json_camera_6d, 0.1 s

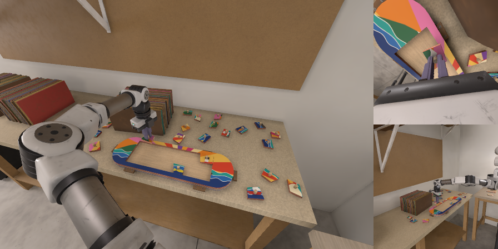R -188 54 757, 1 78 63, 60 -51 62, 10. Base. Head 11 39. Camera 607, 0 -78 -63
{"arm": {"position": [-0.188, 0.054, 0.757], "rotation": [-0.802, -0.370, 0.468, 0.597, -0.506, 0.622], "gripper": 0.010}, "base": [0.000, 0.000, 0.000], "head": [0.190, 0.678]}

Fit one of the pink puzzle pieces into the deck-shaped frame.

{"arm": {"position": [-0.223, 0.068, 0.772], "rotation": [-0.894, -0.283, 0.348, 0.449, -0.560, 0.696], "gripper": 0.000}, "base": [0.000, 0.000, 0.000], "head": [0.190, 0.678]}
